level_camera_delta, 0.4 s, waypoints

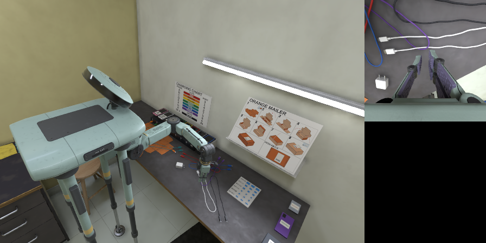R 203 974 827, 0 100 0, 9 0 -100, 16. Base. Camera 1808, 4 55 84, 100 -8 0

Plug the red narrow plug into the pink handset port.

R509500488500508500500 B500500500
